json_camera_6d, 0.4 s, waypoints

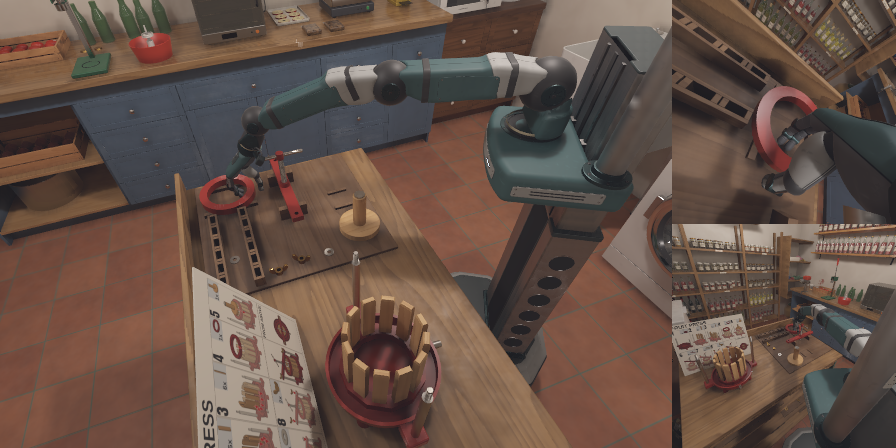R -261 -105 1140, 27 62 74, -96 20 18, 50, tips 15 15 125, 24 79 126, 6 79 125. Base. Camera 774, -5 -70 -71
{"arm": {"position": [-0.261, -0.105, 1.140], "rotation": [0.035, 0.756, -0.653, -0.962, 0.202, 0.182], "gripper": 0.050, "thumb": [0.015, 0.015, 0.125], "index": [0.024, 0.079, 0.126], "middle": [0.006, 0.079, 0.125]}, "base": [0.000, 0.000, 0.000]}

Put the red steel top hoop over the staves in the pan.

{"arm": {"position": [-0.260, -0.102, 1.143], "rotation": [0.036, 0.755, -0.655, -0.963, 0.201, 0.179], "gripper": 0.050, "thumb": [0.015, 0.015, 0.125], "index": [0.024, 0.078, 0.126], "middle": [0.006, 0.080, 0.125]}, "base": [0.000, 0.000, 0.000]}
